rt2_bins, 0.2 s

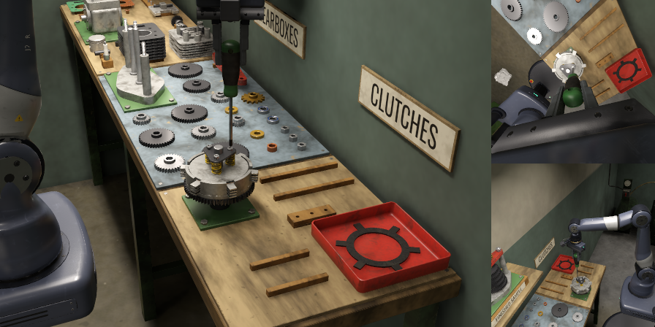R 468 100 309, -1 -1 -100, 92 -39 -1, 31. Base. Camera 83 -880 715, 33 79 -51, 92 -39 0

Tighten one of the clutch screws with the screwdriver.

0 127 129 127 130 129 218 206 128 128 128
